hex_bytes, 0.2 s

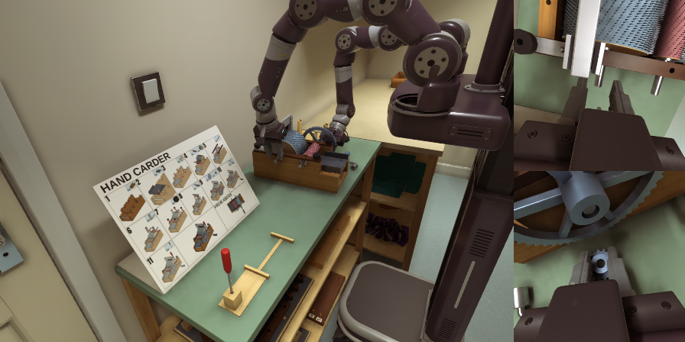R 238 553 1081, -49 70 -52, -73 0 69, 23. L 33 443 919, 15 95 27, 88 0 -48, 32. Base. Camera 581, -3 48 87, 100 7 0

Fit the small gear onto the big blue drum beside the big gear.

88980A7507E07D78D3FEC800800800800800800A7D800800800
